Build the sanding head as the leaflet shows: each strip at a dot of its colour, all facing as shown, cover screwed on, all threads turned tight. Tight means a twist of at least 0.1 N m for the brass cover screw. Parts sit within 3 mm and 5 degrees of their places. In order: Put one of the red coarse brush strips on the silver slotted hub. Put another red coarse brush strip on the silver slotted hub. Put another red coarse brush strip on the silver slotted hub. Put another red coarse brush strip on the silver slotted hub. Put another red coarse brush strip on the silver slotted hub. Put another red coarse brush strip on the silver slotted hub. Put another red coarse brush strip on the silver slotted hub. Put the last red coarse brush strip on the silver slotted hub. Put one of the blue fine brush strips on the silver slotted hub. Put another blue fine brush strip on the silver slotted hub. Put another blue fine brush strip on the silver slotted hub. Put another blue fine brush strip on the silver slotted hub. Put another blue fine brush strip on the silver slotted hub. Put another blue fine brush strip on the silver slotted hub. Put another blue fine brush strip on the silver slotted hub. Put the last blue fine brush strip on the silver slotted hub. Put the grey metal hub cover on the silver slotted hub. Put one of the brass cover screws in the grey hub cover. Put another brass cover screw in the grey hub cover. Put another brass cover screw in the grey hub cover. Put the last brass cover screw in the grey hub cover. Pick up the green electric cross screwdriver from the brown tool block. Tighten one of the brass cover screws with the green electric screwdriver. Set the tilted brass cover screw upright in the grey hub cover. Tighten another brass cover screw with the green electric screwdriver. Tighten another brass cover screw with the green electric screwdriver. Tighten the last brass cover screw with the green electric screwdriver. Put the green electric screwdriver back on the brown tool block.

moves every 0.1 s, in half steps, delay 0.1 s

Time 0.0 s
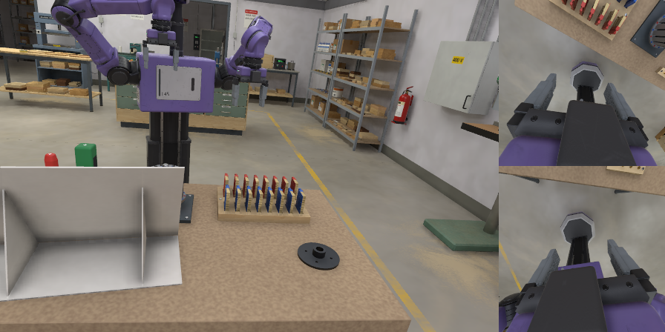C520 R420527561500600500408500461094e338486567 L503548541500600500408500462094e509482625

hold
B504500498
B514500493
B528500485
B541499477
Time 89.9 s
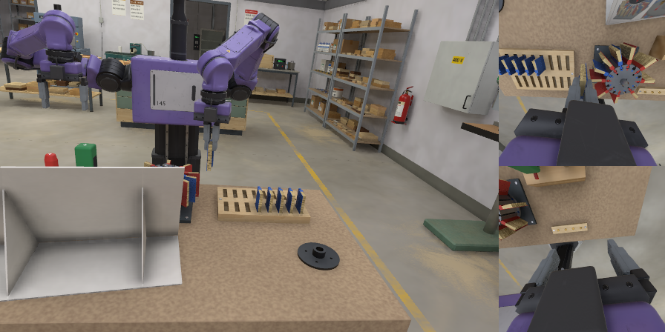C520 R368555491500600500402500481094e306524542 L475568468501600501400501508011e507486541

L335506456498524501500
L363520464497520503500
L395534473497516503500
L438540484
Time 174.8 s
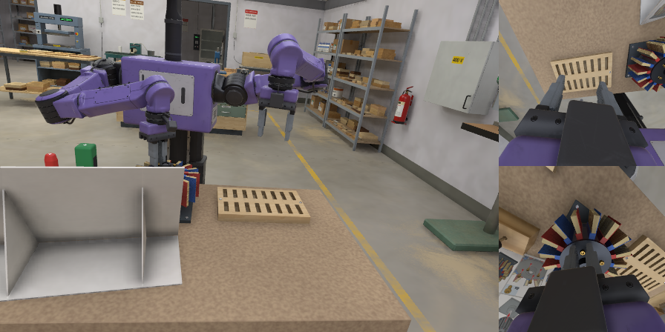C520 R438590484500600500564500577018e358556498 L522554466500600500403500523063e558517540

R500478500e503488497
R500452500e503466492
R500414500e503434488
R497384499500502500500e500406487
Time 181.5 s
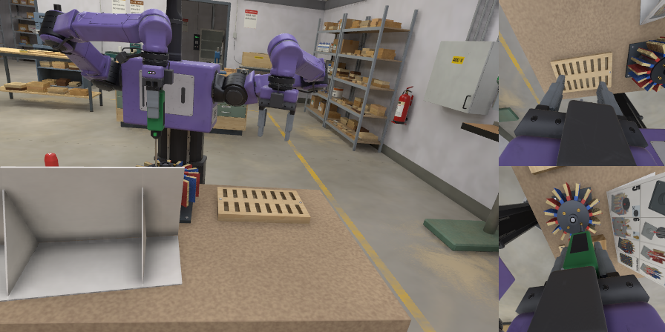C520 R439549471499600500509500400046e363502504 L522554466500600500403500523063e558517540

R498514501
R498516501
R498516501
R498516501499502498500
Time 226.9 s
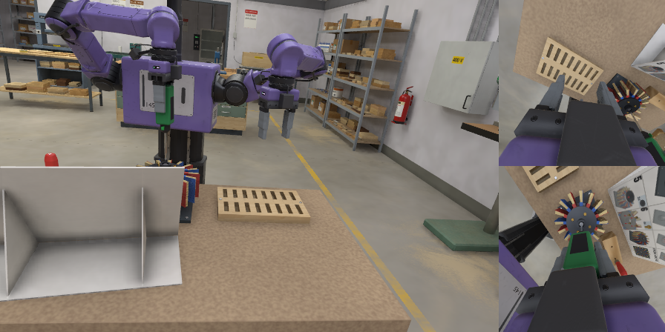C520 R442546480501600499487500401046e365493510 L522554466500600500410500456063e554507543

R471518524
R490516511
hold
hold
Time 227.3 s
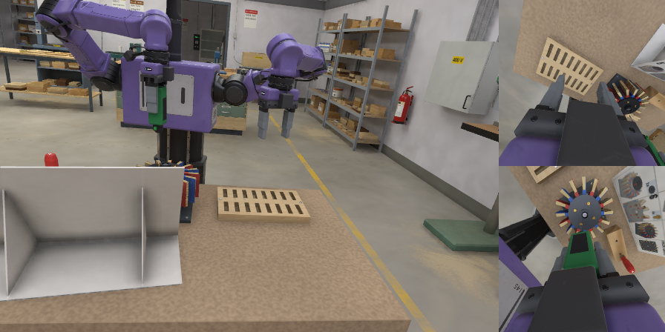C520 R437549484500600500485500401046e358492512 L522554466500600500410500456063e554507543

hold
R498498501
hold
R500502500
R500506500
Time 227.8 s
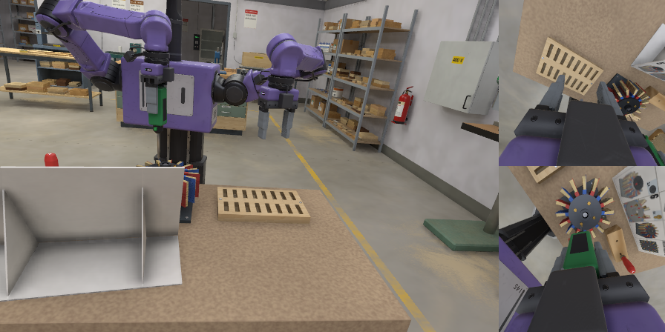C520 R437549484500600500485500401046e358492512 L522554466500600500410500456063e554507543

R498512501
R498514501
R498516501
R499516503
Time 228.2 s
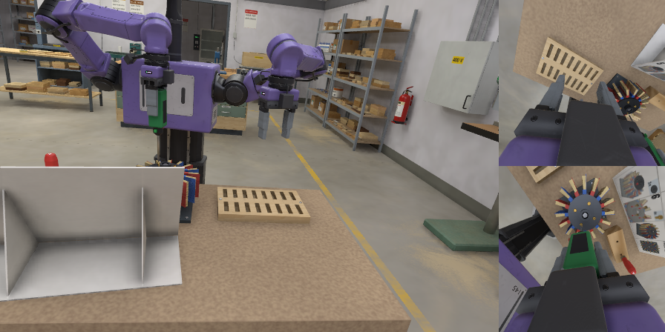C520 R437551484500600500485500401046e358492512 L522554466500600500410500456063e554507543

R501516502502502499500
R498514501
R500516500
hold
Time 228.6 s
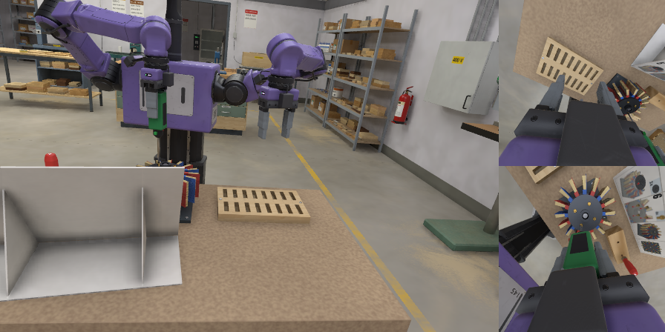C520 R437552484501600500484500401046e357493511 L522554466500600500410500456063e554507543

hold
R499514498
R500514500501502502500
hold
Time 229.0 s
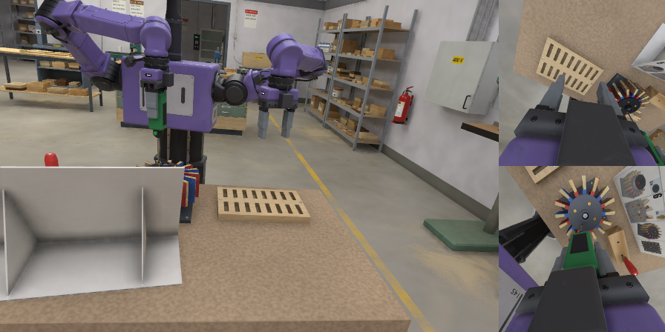C520 R437552484501600500484500401046e357493511 L522554466500600500410500456063e555507543

hold
hold
R499514498
hold
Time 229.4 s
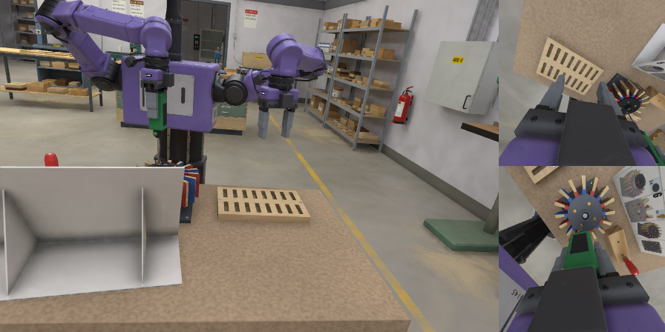C520 R437553484501600499483499401046e358493512 L522554466500600500410500456063e554507543

R497514499
R497514499502502499500
hold
R499514498
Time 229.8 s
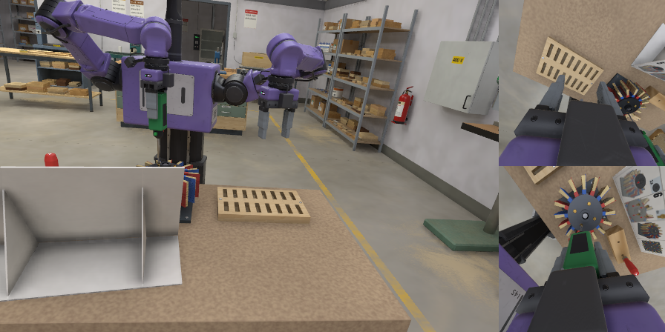C520 R437553484501600499483500402046e357493512 L522554466500600500410500456063e554507543

hold
R500514500
R500514500
R500514500501502502500
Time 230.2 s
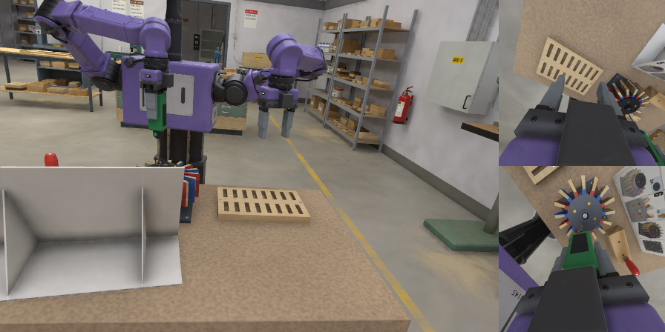C520 R437553484501600500482500402046e357493511 L522554466500600500410500456063e554507543

hold
hold
R499514498
hold
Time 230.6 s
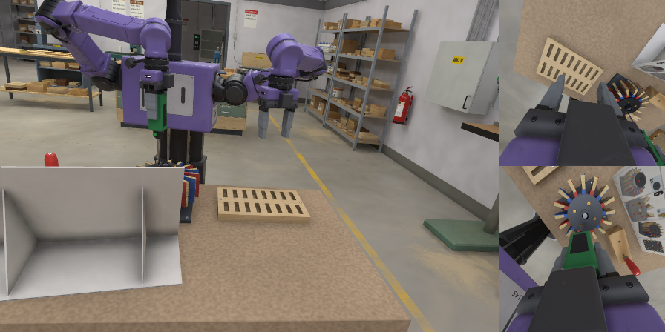C520 R437553484501600499481500402046e357493512 L522554466500600500410500456063e554507543

R499514498
hold
R499498498500500500500
hold
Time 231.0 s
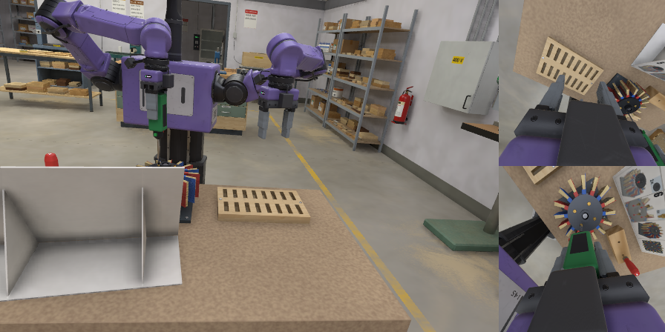C520 R437553484501600499482500402046e358493511 L522554466500600500410500456063e554507543

hold
hold
hold
R499498498500498500500
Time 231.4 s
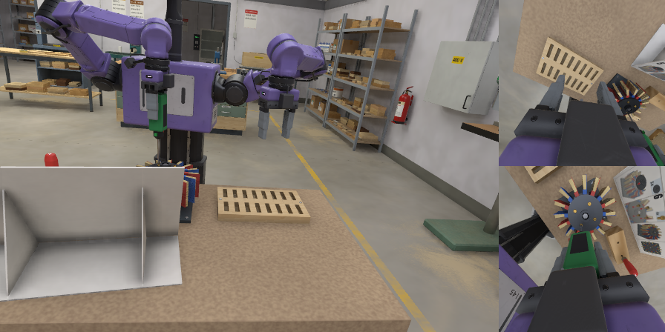C520 R437553484501600499484500401046e357493512 L522554466500600500410500456063e554507543

R499496498500492500500
R500486500
R497476499498494501500
R490476492
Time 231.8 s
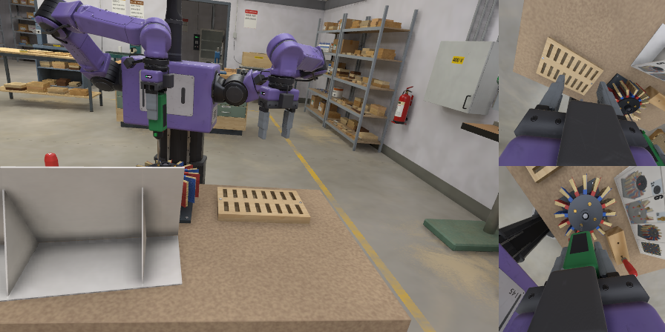C520 R437553484501600500486500401046e357493511 L522554466500600500410500456063e554507543

R474484481500494500500
R448492458500492500500
R421498433502488499500e448530491
R395502409500484500500e435542488
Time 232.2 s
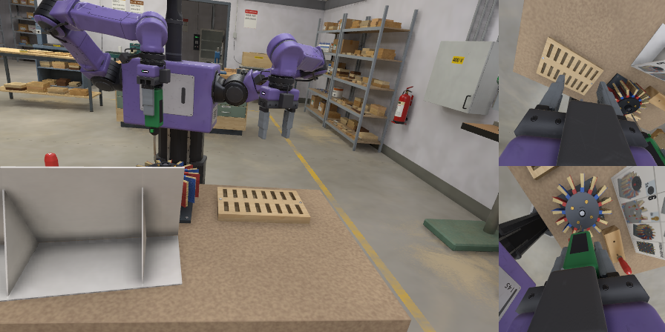C520 R434550481501600499489500401046e355493512 L522554466500600500410500456063e554507543

R378510397500482500500e432550487
R372528393501482502500e437556487
R379550399501482502500
R399568414501486502500
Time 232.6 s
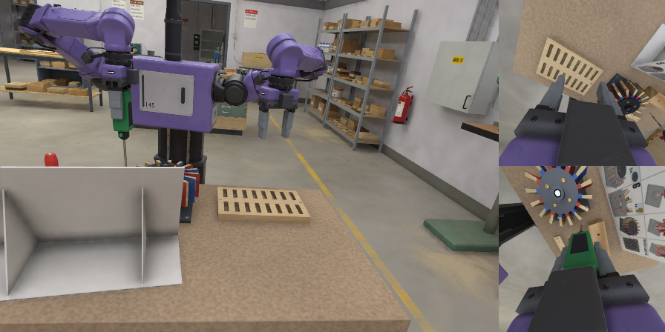C520 R415551465501600500499500400046e344500510 L522554465500600500410500456063e554507543

R421572433499488503500
R450560457
R473542479498496501500
R490522493
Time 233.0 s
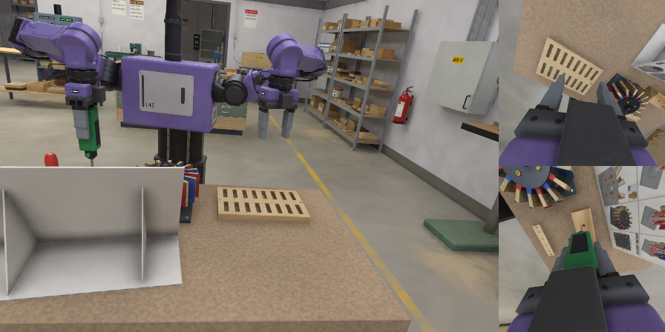C520 R401563452500600501506501400046e338509508 L522554465500600500410500456063e554507543

hold
hold
hold
R498506501
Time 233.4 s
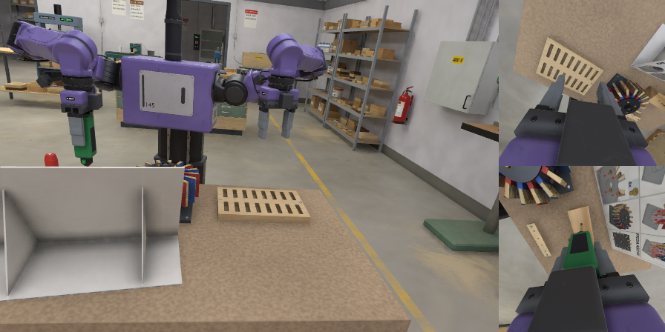C520 R399566451500600500507500400046e337511507 L522554466500600500410500456063e554507543

R496514502
R496522502
R498526501e494518496
R498520501
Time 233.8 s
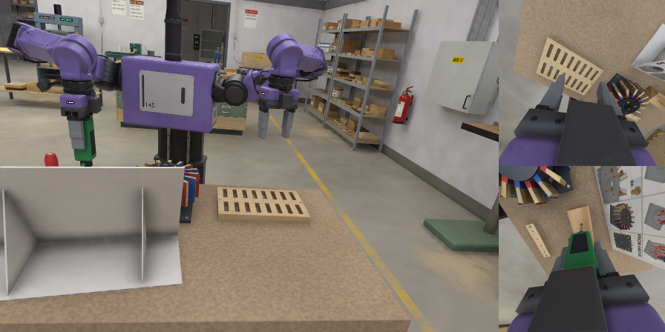C520 R399569451500600500507500400046e337512507 L522554466500600500410500456063e554507543

hold
hold
hold
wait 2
R500508500
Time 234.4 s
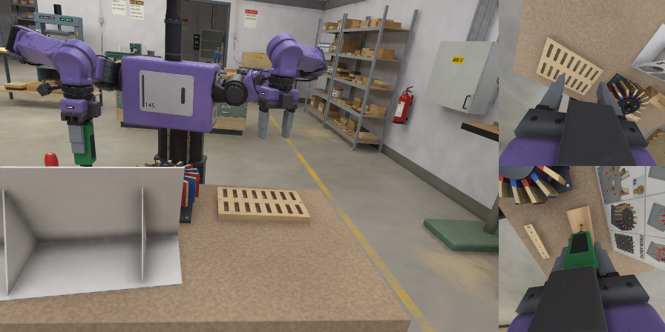C520 R399571451500600500507500400046e336514507 L522554466500600500410500456063e554507543

R500522500
R500542500
R501554502
R501558502
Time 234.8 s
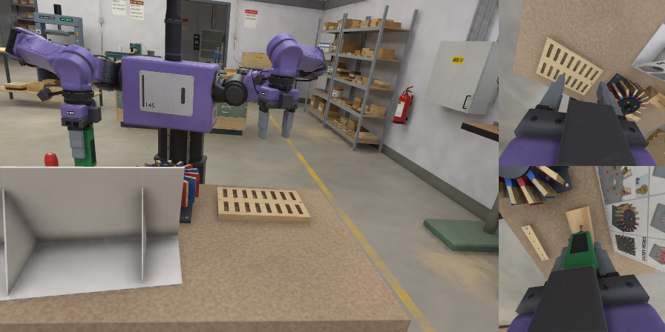C520 R399575451500600500507500400046e336515506 L522554466500600500410500456063e554507543

R501554502e495528494
R500540500
R498526501
R498512501
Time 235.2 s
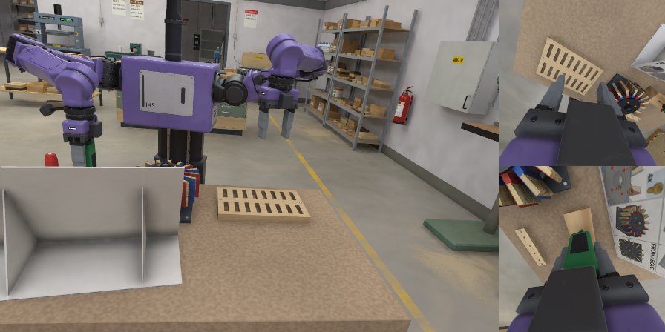C520 R399584451500600500507500400046e335519505 L522554466500600500410500456063e554507543

hold
hold
hold
R500500500500500500520
hold
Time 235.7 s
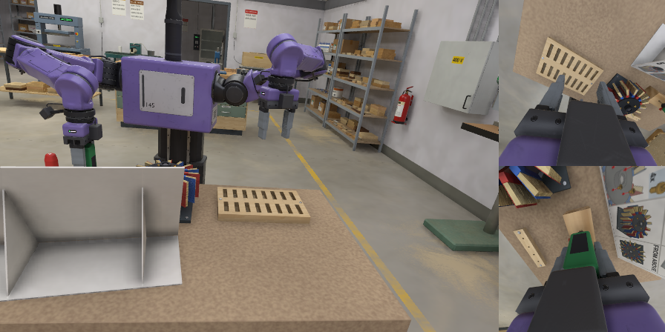C520 R399585451500600500507500400046e335520505 L522554466500600500410500456063e554507543

hold
hold
R501494502
R500482500
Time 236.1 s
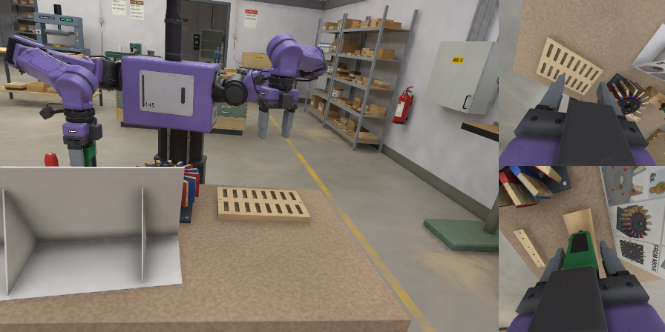C520 R399585451501600500507500400066e335520505 L522554466500600500410500456063e554507543

R498456501
R498426501
R501404502e507458510
R501390502e510452513
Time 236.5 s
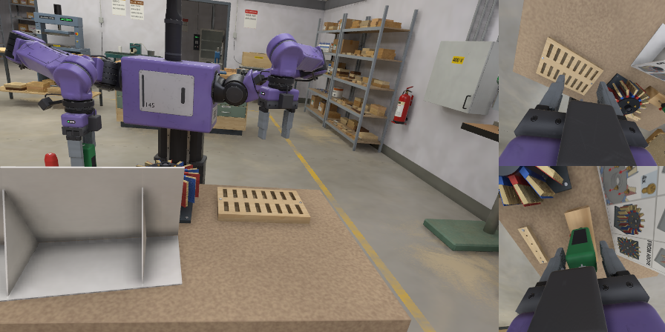C520 R399577451501600500507500400066e335517506 L522554466500600500410500456063e554507543

R501394502e512456512
R500406500e514460511
R500428500e512470508
R500452500
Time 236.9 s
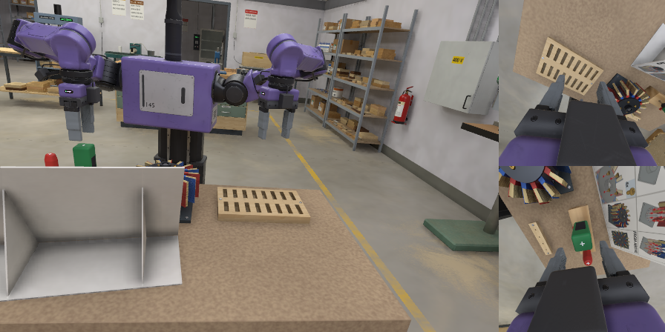C520 R399560451501600500507500400066e337510508 L522554466500600500410500456063e554507543

R500472500
R500486500
hold
hold
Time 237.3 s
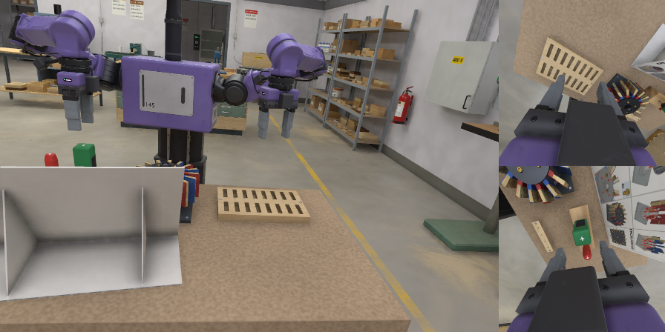C520 R399555451501600500507500400066e338507509 L522554466500600500410500456063e554507543

hold
hold
hold
hold
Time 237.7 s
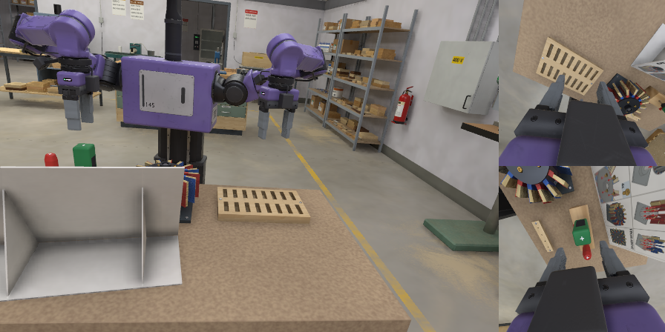C520 R399555451500600500507500400066e338507509 L522554466500600500410500456063e554507543

hold
hold
hold
hold
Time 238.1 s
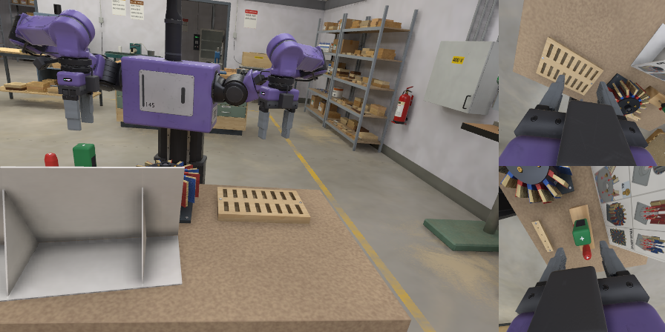C520 R399555451500600500507500400066e338507509 L522554466500600500410500456063e554507543

done
